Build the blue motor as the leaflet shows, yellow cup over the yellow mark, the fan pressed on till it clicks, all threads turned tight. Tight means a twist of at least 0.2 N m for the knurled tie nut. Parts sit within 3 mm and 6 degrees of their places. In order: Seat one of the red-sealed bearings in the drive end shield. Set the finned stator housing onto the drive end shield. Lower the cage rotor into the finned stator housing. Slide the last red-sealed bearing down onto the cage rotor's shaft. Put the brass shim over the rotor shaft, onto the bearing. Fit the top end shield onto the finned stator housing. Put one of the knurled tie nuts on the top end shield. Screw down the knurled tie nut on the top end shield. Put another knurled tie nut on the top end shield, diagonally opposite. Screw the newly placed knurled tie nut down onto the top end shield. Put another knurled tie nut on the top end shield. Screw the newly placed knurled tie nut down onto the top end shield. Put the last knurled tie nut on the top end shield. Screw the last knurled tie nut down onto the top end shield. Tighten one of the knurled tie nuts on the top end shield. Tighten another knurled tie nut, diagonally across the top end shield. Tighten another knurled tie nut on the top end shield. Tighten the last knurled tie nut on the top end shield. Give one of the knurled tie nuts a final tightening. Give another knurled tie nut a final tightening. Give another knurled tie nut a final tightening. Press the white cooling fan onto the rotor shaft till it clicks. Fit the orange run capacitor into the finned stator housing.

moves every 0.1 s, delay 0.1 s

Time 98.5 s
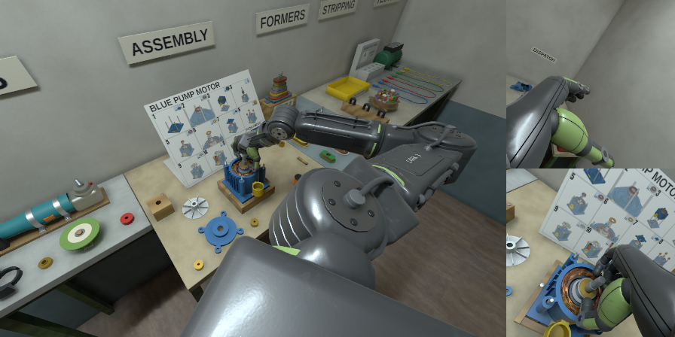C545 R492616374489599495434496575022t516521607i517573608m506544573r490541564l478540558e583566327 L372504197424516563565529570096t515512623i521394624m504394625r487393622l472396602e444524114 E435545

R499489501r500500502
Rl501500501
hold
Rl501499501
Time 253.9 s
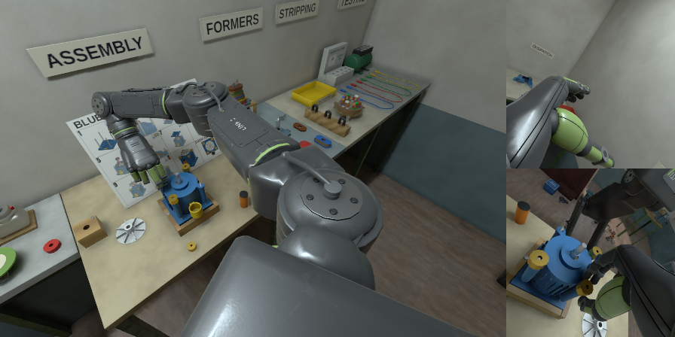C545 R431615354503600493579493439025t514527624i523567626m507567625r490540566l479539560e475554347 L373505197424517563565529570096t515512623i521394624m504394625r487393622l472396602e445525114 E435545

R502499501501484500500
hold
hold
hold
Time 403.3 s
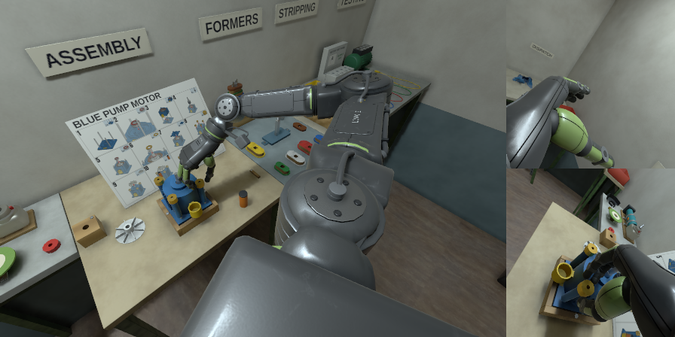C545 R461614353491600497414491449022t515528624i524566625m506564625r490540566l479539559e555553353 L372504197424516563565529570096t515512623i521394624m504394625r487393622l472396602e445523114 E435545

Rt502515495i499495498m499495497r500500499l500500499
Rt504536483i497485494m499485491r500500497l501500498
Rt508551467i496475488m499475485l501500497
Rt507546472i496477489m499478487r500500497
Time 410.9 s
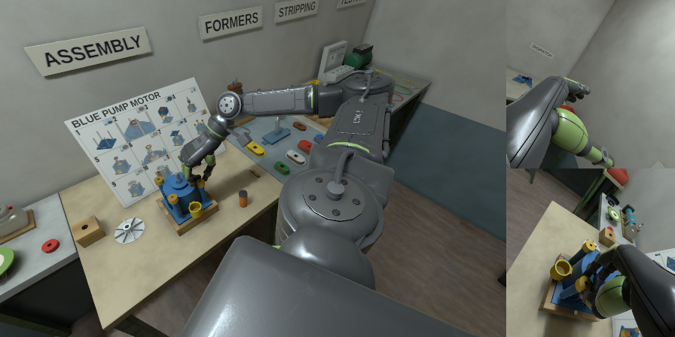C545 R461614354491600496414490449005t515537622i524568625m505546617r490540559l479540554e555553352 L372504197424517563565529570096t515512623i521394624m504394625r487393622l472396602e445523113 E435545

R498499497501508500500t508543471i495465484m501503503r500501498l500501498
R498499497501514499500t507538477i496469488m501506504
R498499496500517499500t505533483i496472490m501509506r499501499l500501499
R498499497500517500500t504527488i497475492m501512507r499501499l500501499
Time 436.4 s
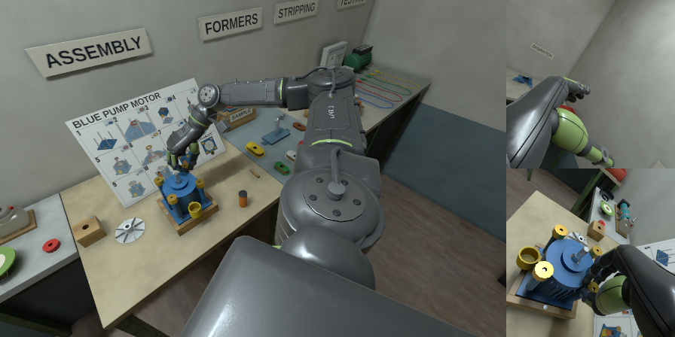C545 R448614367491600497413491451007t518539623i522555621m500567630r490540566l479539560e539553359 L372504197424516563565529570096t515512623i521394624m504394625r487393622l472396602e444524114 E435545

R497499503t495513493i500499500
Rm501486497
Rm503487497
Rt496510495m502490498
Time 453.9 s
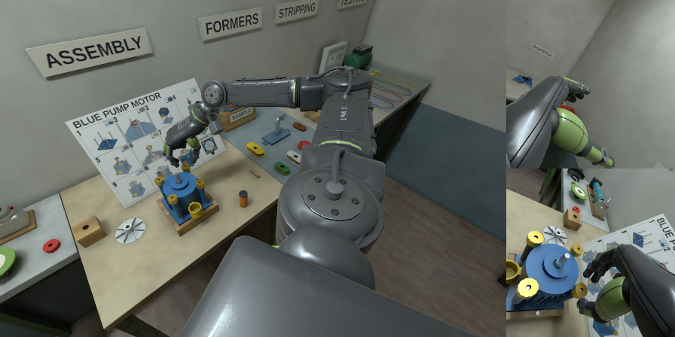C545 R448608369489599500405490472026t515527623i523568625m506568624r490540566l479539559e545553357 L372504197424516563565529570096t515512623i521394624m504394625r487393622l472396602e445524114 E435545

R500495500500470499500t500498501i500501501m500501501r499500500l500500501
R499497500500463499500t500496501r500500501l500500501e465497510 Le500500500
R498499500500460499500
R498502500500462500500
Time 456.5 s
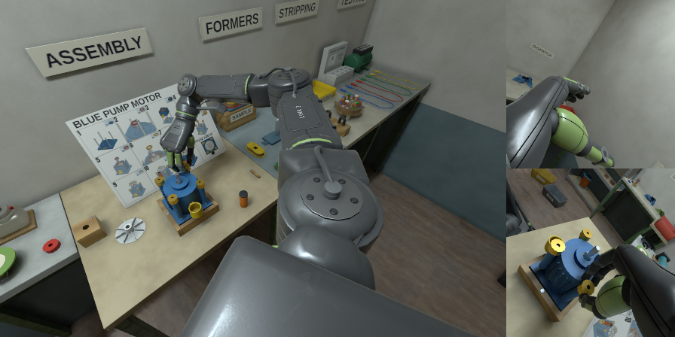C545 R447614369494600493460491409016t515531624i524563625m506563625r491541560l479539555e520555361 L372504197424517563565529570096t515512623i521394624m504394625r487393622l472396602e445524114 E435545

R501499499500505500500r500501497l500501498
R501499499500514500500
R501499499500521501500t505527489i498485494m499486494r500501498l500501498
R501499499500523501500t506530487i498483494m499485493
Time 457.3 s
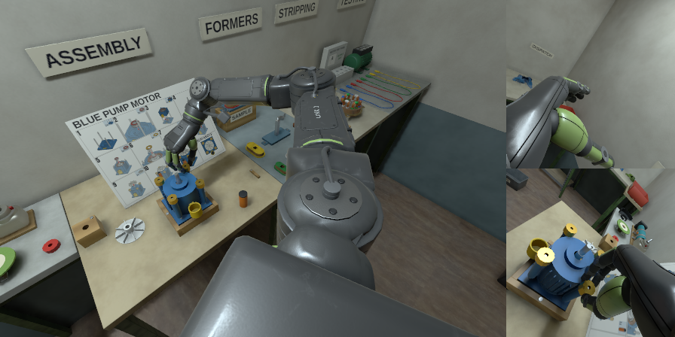C545 R447614369492600495432491428015t512532624i524561626m505563625r490542556l478542551e531554360 L372504197424516563565529570096t515512623i521394624m504394625r487393622l472396602e445524114 E435545

hold
R500499499500503500500t511539480i496479491m501480490
R500499499500508500500t511541478i496478490m500479489
R501499498500511500500t512543477i495476490m499477488
R503499497500512500500t511544476m496476488
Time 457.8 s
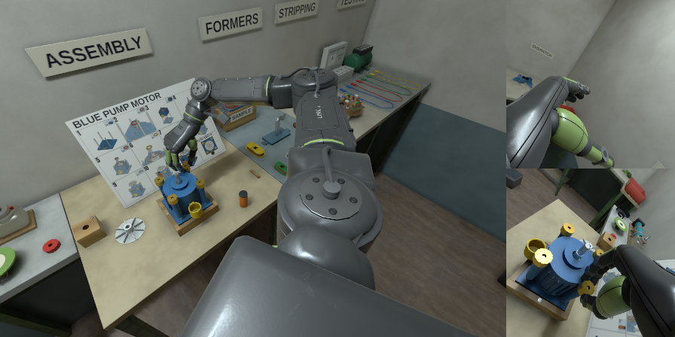C545 R447614369492600495428491431015t513532624i525560625m509563625r490543556l478542551e532554360 L372504197424517563565529570096t515512623i521394624m504394625r487393622l472396602e445524114 E435545

R502499496500512500500
R501499496500513500500t514542476i490484492m500475487
R501499496500510500500
Rt518543475m498474485
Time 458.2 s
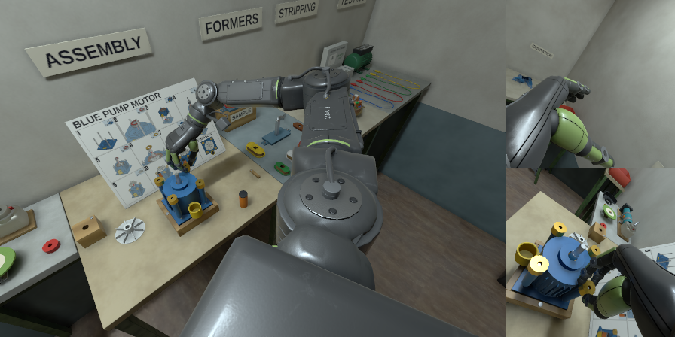C545 R448614368491600496417490446010t509533623i528554624m506564626r490543556l478542551e538554359 L372504197424517563565529570096t515512623i521394624m504394625r487393622l472396602e445524113 E435545

hold
Rt522543475i497483492m498472484
hold
R499498500500503500500t523549467i495480489m498468480
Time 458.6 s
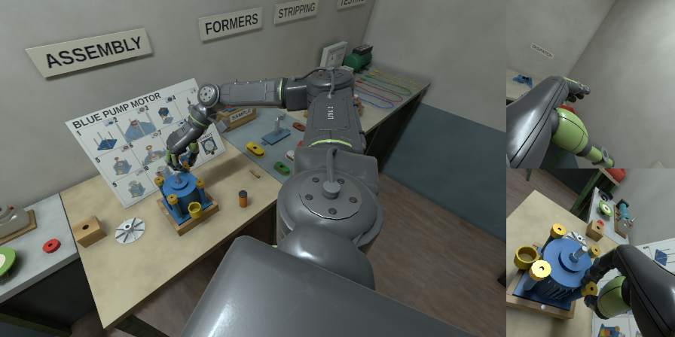C545 R448614368491600496415490449012t506533623i524555624m506565626r490543556l478542551e539554359 L372504197424516563565529570096t515512623i521394624m504394625r487393622l472396602e444524114 E435545

R499498498500508500500t521550465i492479488m498467479
R499498497500511500500i491478487
R499498497500512500500
R499498498500513500500t522550464
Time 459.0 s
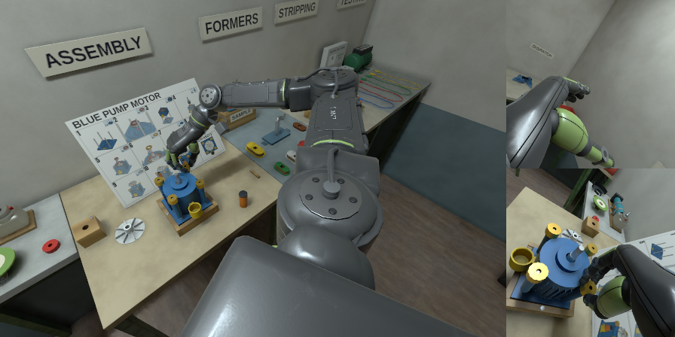C545 R448614368491600497410490458011t507534623i525554624m506565626r490543556l478542551e542554358 L372504197424516563565529570096t515512623i521394624m504394625r487393622l472396602e445524114 E435545

R499498498500513500500
R498498498500510500500i494479488m498466478
hold
hold
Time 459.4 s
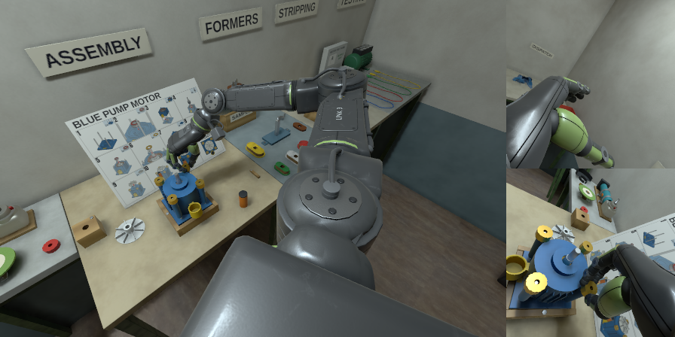C545 R448614367490600498405490471010t506534623i525553623m506565626r490543556l478542551e545553357 L372504197424516563565529570096t515512623i521394624m504394625r487393622l472396602e445524114 E435545

hold
R498498499501507500500
R498498499501513500500
R498498499500515500500t525550465i495480489m499465477
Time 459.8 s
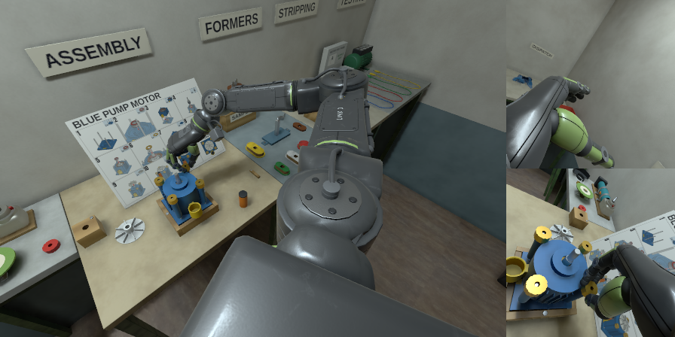C545 R448614367490600499403490478010t504534622i524552623m506565626r490543556l478542551e546553356 L372504197424516563565529570096t515512623i521394624m504394625r487393622l472396602e445524114 E435545

R498498499500514500500
R499498499500509500500
R499498500
Rt527550465i496482490m500465476
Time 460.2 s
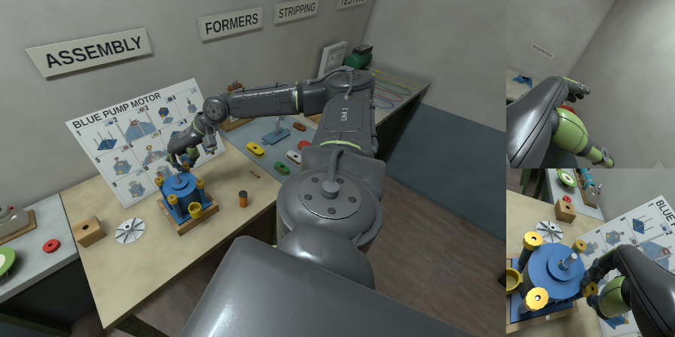C545 R448614367490600500401490492009t502534622i523552623m505565626r490543556l478542551e548553356 L372504197424516563565529570096t515512623i521394624m504394625r487393622l472396602e445524114 E435545

R499498500501502500500
hold
hold
Rt529550465i496483490
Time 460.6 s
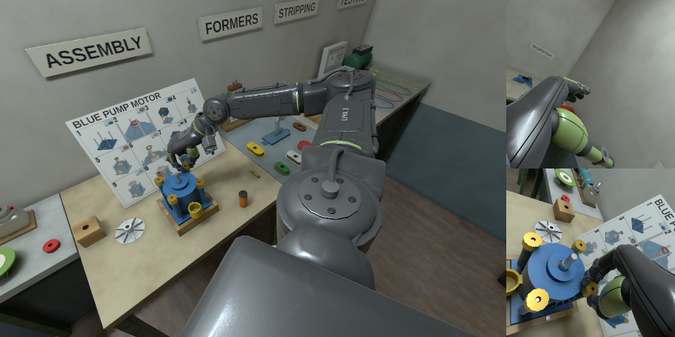C545 R448614367490599500401490493009t502534622i523551623m505565626r490543556l478542551e548553356 L372504197424516563565529570096t515512623i521394624m504394625r487393622l472396602e445524114 E435545

Rt530550465i497488494m500473485
hold
hold
Rt524549465m499471484
Rt506531470m499477486
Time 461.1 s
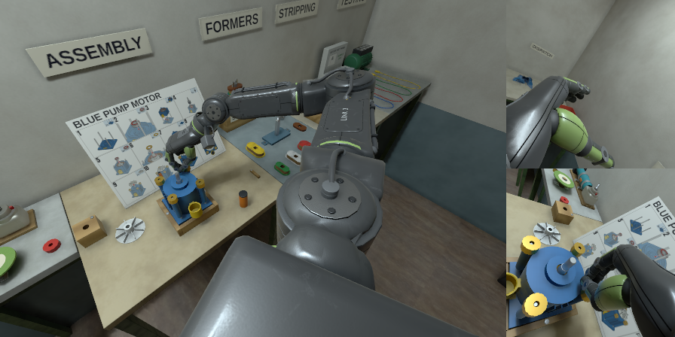C545 R447614366489599500401489493000t528557614i523560626m506559624r490543556l478542551e548553356 L372504197424517563565529570096t515512623i521394624m504394625r487393622l472396602e445524114 E435545

Rt499521477
Rt496514484
Rt495512486
hold
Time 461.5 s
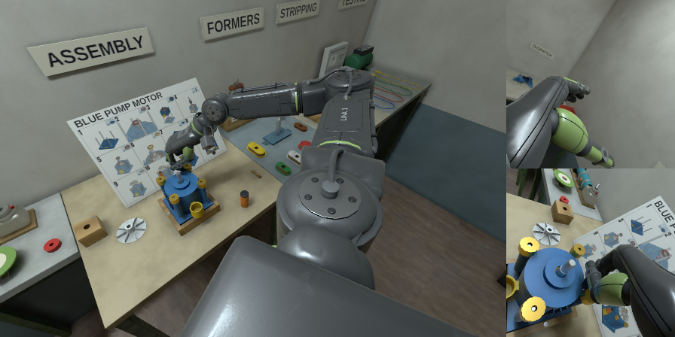C545 R447614366489599500401489493000t534572601i521550622m506556623r490543556l478542551e549553356 L373504197424517563565529570096t515512623i521394624m504394625r487393622l472396602e446524113 E435545

hold
R507497503t498509491i499492497m499485492
R508494503t500503496i499498499m500495497
R508490504t502498500i499502501m501501500
R508489504500500500500t502496500i499504500m503503500
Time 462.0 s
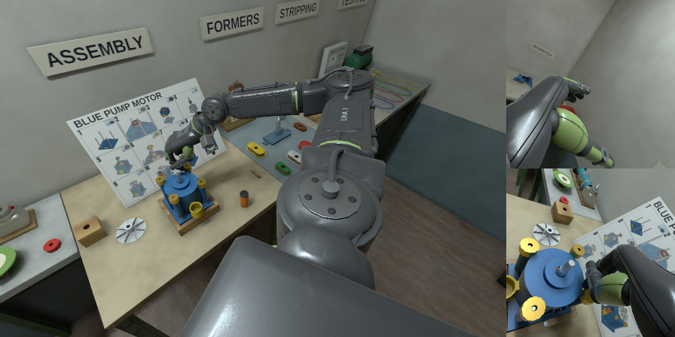C545 R447613366489599500401489493000t534573600i519551622m502556623r490543556l478542551e549553356 L373505197425517563565529570096t515512623i521394624m504394625r487393622l472396602e446524114 E435545

R505490503t501494501i499503500m501503499
R502492502t494474515i499513502m501510501r500498504l500498504
Rt488467519i502514503m501510502r500499504l500499503
Rt488467518i503512502r500498507l501498506
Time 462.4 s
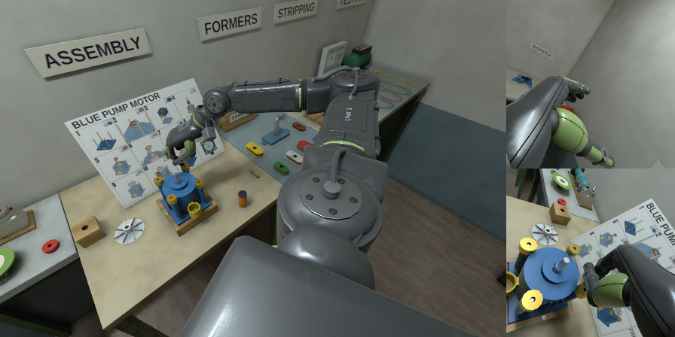C545 R448609367489599500401489493000t535564604i518557623m506562623r490542556l478541551e549553355 L372504197424516563565530570096t515512623i521394624m504394625r487393622l472396602e444524114 E435545

Rt488475511i502507501m500503501l501500503
Rt491484506i503504501r500500504l500500503
R501499499t493491503r500500502l500500502
Rt496495501i502501500m500501500r500500502
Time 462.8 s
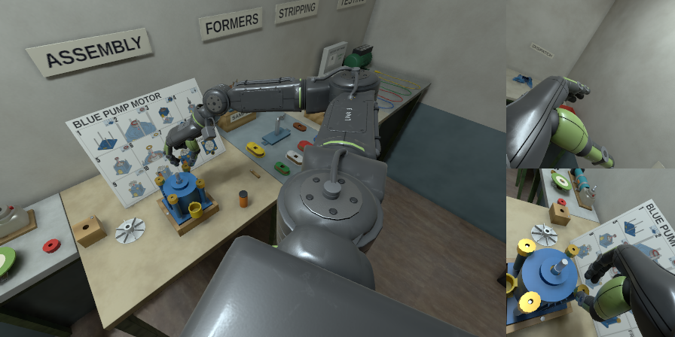C545 R448609368489599500401489493026t520528623i521570626m506570625r490540563l478540557e549553355 L372504197424517563565529570096t515512623i521394624m504394625r487393622l472396602e445524114 E435545

Rt497498500r500500502
Rr500500502l501500501
Ri501500500
hold
R500495499t500503500i500498500m500498500l500499501
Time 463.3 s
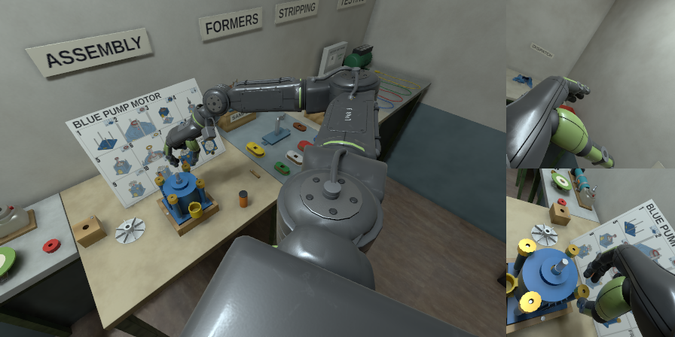C545 R448609368489599500401489493031t515524624i524571626m506570625r490540566l479540559e549553355 L372504197424517563565529570096t515512623i521394624m504394625r487393622l472396602e445524114 E435545

R500488499501498500500t501513497i499493498m500494498r500500498l500500499
R499483499501492500500t500506499i500496499m500497499r500500499l500499500
R497481497501483499500t500497501i500501500m500501500r500499500
R493484495501472498500r500500501l500500501
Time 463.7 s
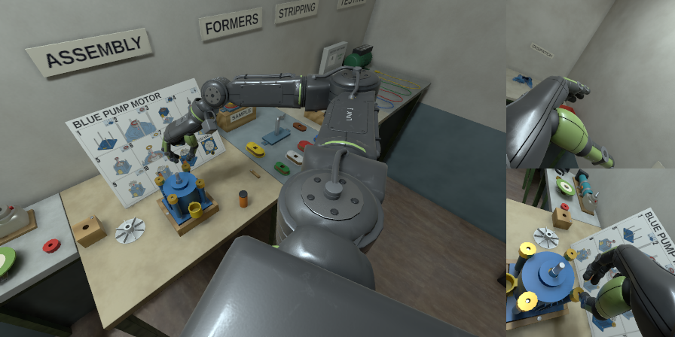C545 R448604367490599501402490484019t516532623i523566624m506566624r490540565l479539559e549552355 L372504197424516563565529570096t515512623i521394624m504394625r487393622l472396602e445524114 E435545

R490491493501462498500m500502501
R488497492501456498500
R488500492502454498500
R489499492502454499500e447500508
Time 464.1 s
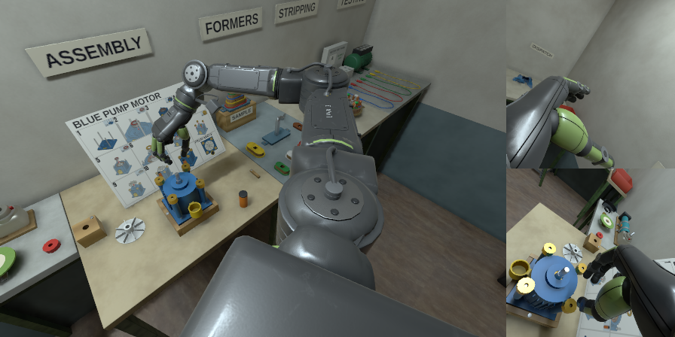C545 R444601364493600498426493433029t515525625i523569625m506569625r490540566l478539560e536553359 L372504197424517563565529570096t515512623i521394624m504394625r487393622l472396602e445524114 E435545

R490499491501454499500e445498504
R490499491501454499500e443498500
R490500491502454499500
R490499492501455499500
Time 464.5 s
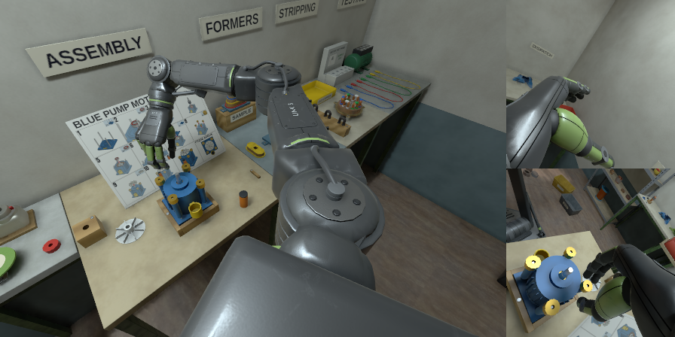C545 R439601360495600497486496401029t515525625i523569625m506569625r490540566l478539560e512552361 L372504197424517563565529570096t515512623i521394624m504394625r487393622l472396602e445524114 E435545

R490498492500454499500
R490499492500457498500e452497485
R492501493499463498500e460489484 Le500500500
R493501494499468499500e465478484
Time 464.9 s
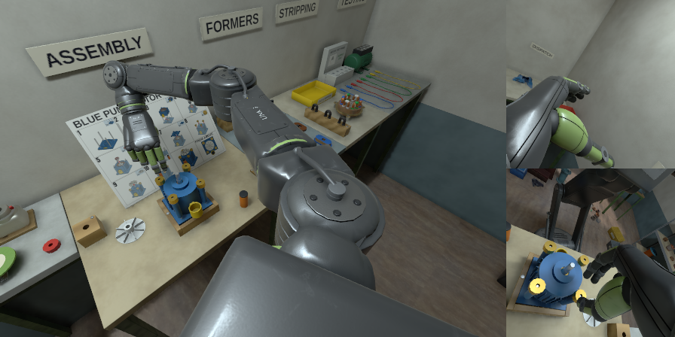C545 R434602357499600496549497413029t515525625i523569625m506569625r490540566l478539560e490552356 L373504197424517563565529570096t515512623i521394624m504394625r487393622l472396602e445524114 E435545

R495507496499472499500e471482484
R496516497498476499500e474495485
R497523497498484499500
R499526498500493499500
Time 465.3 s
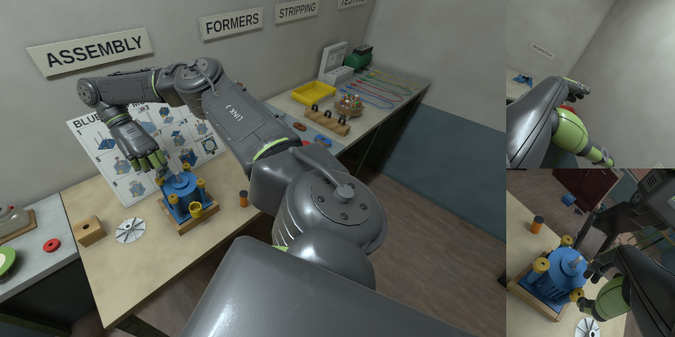C545 R432607355503600494579494438029t515525625i523569625m506569625r490540566l478539560e478546349 L373504197424516563565529570096t515512623i521394624m504394625r487393622l472396602e445524114 E435545

R501521499500498499500
R501512500
R501504500
hold
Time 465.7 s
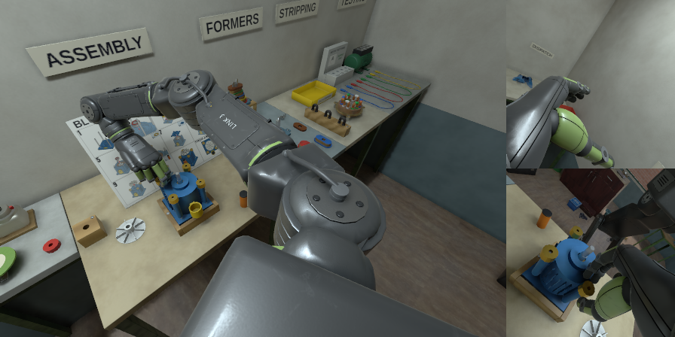C545 R432615355504600494580493441029t515525625i523569625m506569625r490540566l478539560e474551347 L373504197424517563565529570096t515512623i521394624m504394625r487393622l472396602e445524114 E435545

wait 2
Rt500504500i500498500m500498500
Rt500506500i500496500m500495500
Rt500506500
Rt500505500i500496500m500495500
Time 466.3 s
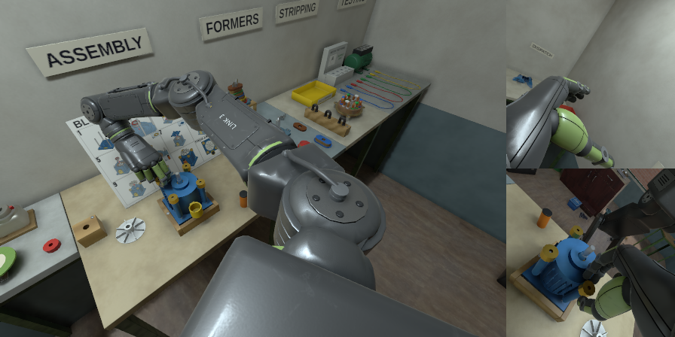C545 R432615355504600494580493441025t515528625i523567625m506567625r490540566l478539560e474551347 L373504197424517563565529570096t515512623i521394624m504394625r487393622l472396602e445524114 E435545

Rt499500500i500496500m501500500
Ri500496500
Rt500500499i500498500m500501499
Rt501512497i500497499m499494498r500500499l501500499
Rt503524492i499491497m499488496r500500497l501500497
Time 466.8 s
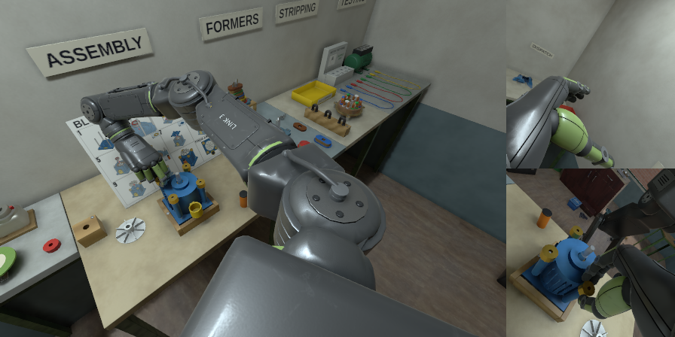C545 R432615355504600494580493441021t515529625i524563626m507566625r490540566l478539560e474551347 L373504197424517563565529570096t515512623i521394624m504394625r487393622l472396602e445524114 E435545

Rt503526491i498489496m499487496
Rr500500497
Ri498489496m499488495r500500497l501500498
Rt502525491m500488495l501500498
Rt503526490r500500497l500500498
Ri498488496m500487495r500500497l500500498
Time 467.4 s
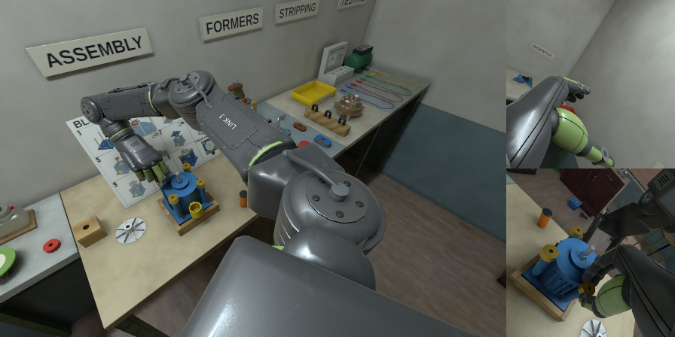C545 R432615355504600494580493441016t515532624i523562625m506564625r490540561l479539555e474551347 L373504197424517563565529570096t515512623i521394624m504394625r487393622l472396602e445524114 E435545

Rt503527489l500500498
Rm499487494r500501497l500501498
R502499500500507500500t503528489l500501498
R503500500500516500500t503528488i498487495m500486493
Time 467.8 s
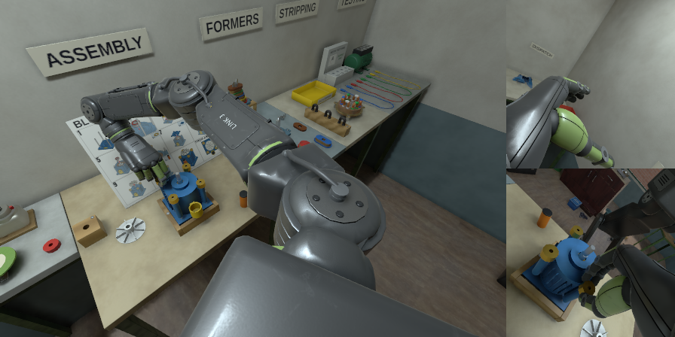C545 R432615355504600494580493440016t515532624i523562625m506564625r490541558l479540553e475551347 L373504197424517563565529570096t515512623i521394624m504394625r487393622l472396602e445524114 E435545

R503500500500522500500t504531487i498486495m500485493r499501499l500501499
R503499500500523500500t506532486i498486495m500484493
R503499499500516500500r500501499l500501499
R502499499500507500500t510532485m499482492r500501499
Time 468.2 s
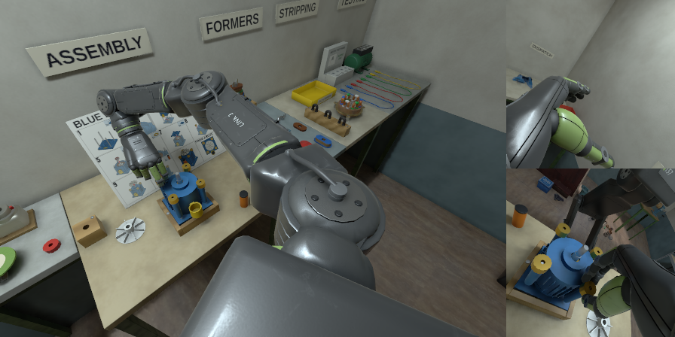C545 R432615355502600493558493419015t509532624i524560624m507565625r490542557l478541551e479553350 L373504197424517563565529570096t515512623i521394624m504394625r487393622l472396602e445524113 E435545

Rt512533486
hold
Rt514534484m498481491r500501500
R502499499500504500500t515542478i497483493m498477489e502497501
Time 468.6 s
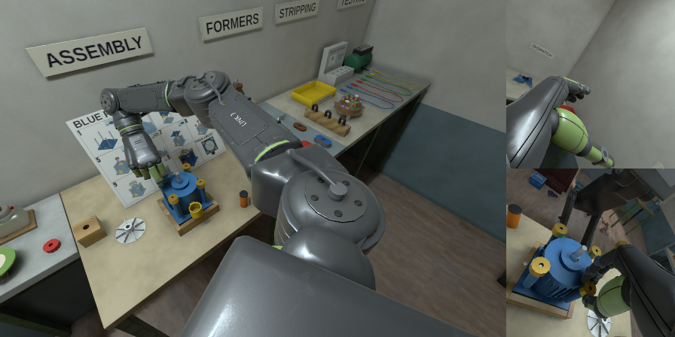C545 R432615355502600492556493417015t509532624i524560624m507565625r490542556l478541551e480553351 L373504197424517563565529570096t515512623i521394624m504394625r487393622l472396602e445524114 E435545

R502499499500508500500t515543476i497483492m498477488e505497503
R502499499500510500500t515543476
R502499499500511501500m497476488
R502499498500512500500
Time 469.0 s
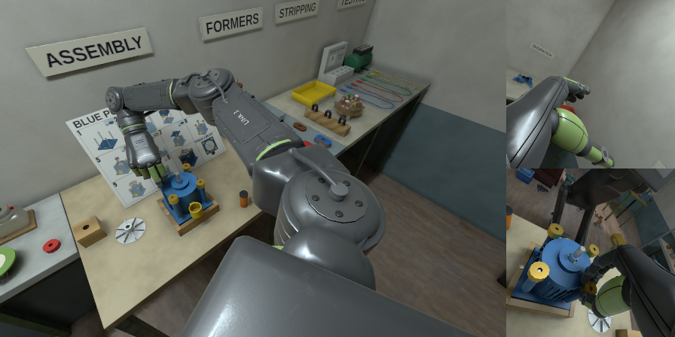C545 R433615355501600492544492411000t525547619i524555622m508563625r490543556l478541551e484552353 L373504197424516563565529570096t515512623i521394624m504394625r487393622l472396602e445524113 E435545

R499498499500512501500t497527483i497486494m497478489
R499498503500508501500t496521487i497482493m494481491
hold
Rt497520487i495479492m498482491
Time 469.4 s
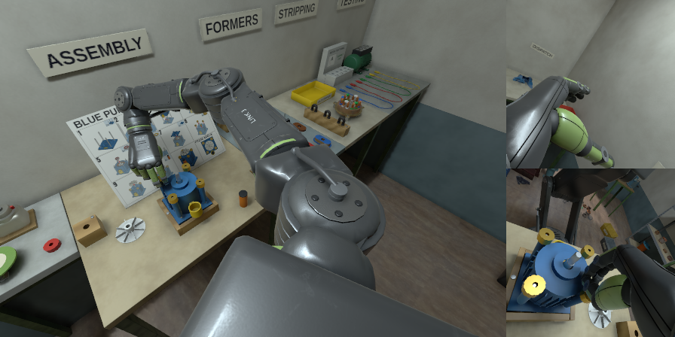C545 R433615354500600491535491407000t524554616i526560624m509558624r490543556l478541551e486552355 L372504197424516563565529570096t515512623i521394624m504394625r487393622l472396602e445524114 E435545

Rt497521487i492478491m495481490
R499499505501501501500m495481490
R498497505t500513492i498481493m498485492r500500501l500500501
R497495505t498493502i502493497m500498497r500498504l501498503
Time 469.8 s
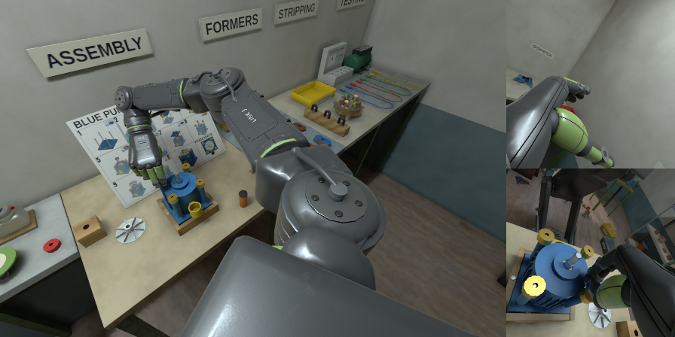C545 R433615354500600491534492406000t519556617i520561625m506558624r490543556l478541551e486552355 L372504197424516563565529570096t515512623i521394624m504394625r487393622l472396602e445524114 E435545

R497491505t496472507i502506499m500509500r500497508l501498505
R498488505500500500500t496468508i502509500m500511500r500498505l501498507
R500489503i501510501m500512501
R501491500499499500500t499486502m500506501r500500502
